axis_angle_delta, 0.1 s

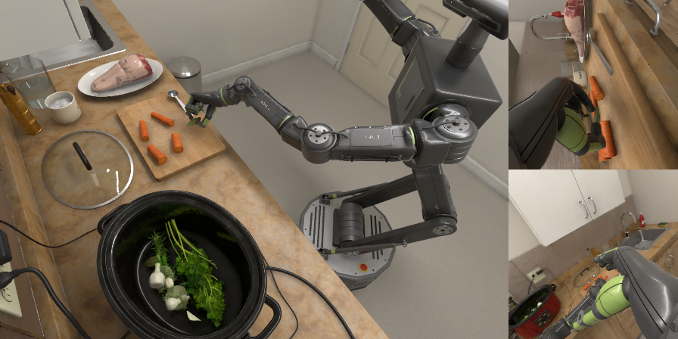R 323 -94 1409, 32 85 -41, 95 -25 21, 96, tips 15 -12 123, 21 106 124, 4 106 125, -13 107 122, -28 104 102. L 755 118 978, 45 62 -64, -83 55 -6, 12, tips 17 -25 106, 18 -59 108, 6 -44 68, -10 -41 60, -21 -40 54. Camera 461 821 1705, 6 -61 -79, -98 -18 7

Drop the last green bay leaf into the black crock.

right position: 0.0 0.0 0.0; rotation: -0.69 -0.64 -0.34 0.1
left position: 0.1 1.1 0.6; rotation: 0.14 0.48 0.87 1.2; gripper: 0.9; thumb: 0.0 -0.1 -0.1; index: 0.0 0.3 -0.2; middle: 0.0 0.0 0.0; ring: 0.0 0.0 0.0; little: 0.1 0.0 0.0
